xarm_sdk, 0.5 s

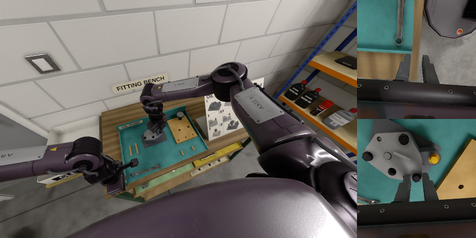R 511 -20 888, 0 0 -100, 58 -81 0, 20. L 292 180 897, 0 0 -100, -100 -9 0, 20. Base. Camera 128 -20 1489, 58 -18 -79, -29 -96 0
right.set_servo_cartesian([510.9, -20.5, 888.0, -179.8, -0.1, 35.8])
right.set_gripper_position(158)
left.set_servo_cartesian([292.5, 179.6, 897.4, 180.0, 0.0, -85.0])
left.set_gripper_position(154)
base.move(0.0, 0.0, 0.0)

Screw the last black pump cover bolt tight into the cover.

right.set_servo_cartesian([511.1, -19.9, 888.4, -179.7, 0.1, 96.4])
left.set_servo_cartesian([292.3, 179.9, 897.5, 180.0, 0.0, -85.0])
base.move(0.1, 0.0, 0.0)
